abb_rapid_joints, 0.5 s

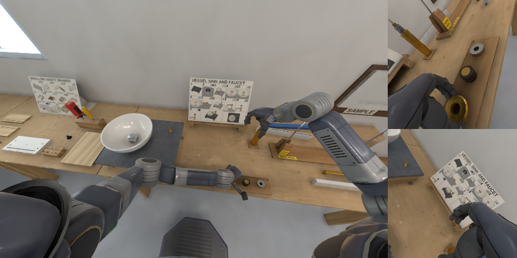R joints 57 70 -70 102 67 -76 8, 518 -209 1103, 0 0 -100, 88 48 0, 70, tips 15 4 125, 23 89 126, 6 89 125, -10 40 66, -21 39 60. L joints -7 41 -88 65 11 -46 56, 394 -173 791, 1 -1 -100, -75 66 -1, 49, tips 15 -11 124, 24 -75 125, 6 -75 125, -9 -41 57, -21 -40 52. Torso joints 681. Base. Camera 111 8 1539, 65 8 -76, 13 -99 0
T_ROB_R: MoveAbsJ [57.4,69.5,-69.9,101.5,67.3,-75.9,8.0], vmax, fine, tool0;
T_ROB_R: g_MoveTo 69.8;
T_ROB_R: Set_thumb [15.1,4.4,124.6];
T_ROB_R: Set_index [23.4,89.1,125.7];
T_ROB_R: Set_middle [6.3,89.3,125.0];
T_ROB_R: Set_ring [-9.9,40.1,66.3];
T_ROB_R: Set_little [-21.3,39.3,59.7];
T_ROB_L: MoveAbsJ [-7.3,40.5,-88.4,65.4,10.8,-46.0,55.9], vmax, fine, tool0;
T_ROB_L: g_MoveTo 48.8;
T_ROB_L: Set_thumb [14.6,-11.3,124.2];
T_ROB_L: Set_index [24.1,-74.8,125.2];
T_ROB_L: Set_middle [6.3,-75.3,125.0];
T_ROB_L: Set_ring [-9.4,-41.0,57.5];
T_ROB_L: Set_little [-21.2,-40.2,52.4];
Set_torso [681.4];
Set_base [0.0,0.0,0.0];

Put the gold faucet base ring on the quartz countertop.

T_ROB_R: Set_thumb [15.2,4.2,124.5];
T_ROB_R: Set_index [23.4,89.3,125.7];
T_ROB_R: Set_middle [6.2,89.4,125.0];
T_ROB_R: Set_ring [-9.9,40.1,66.4];
T_ROB_R: Set_little [-21.0,39.5,59.8];
T_ROB_L: MoveAbsJ [-5.4,41.9,-87.8,71.1,12.7,-50.8,53.9], vmax, fine, tool0;
T_ROB_L: g_MoveTo 34.0;
T_ROB_L: Set_thumb [15.7,-26.7,122.5];
T_ROB_L: Set_index [23.5,-67.9,124.3];
T_ROB_L: Set_middle [6.2,-69.2,123.4];
T_ROB_L: Set_ring [-10.0,-42.5,56.0];
T_ROB_L: Set_little [-21.4,-41.4,51.3];
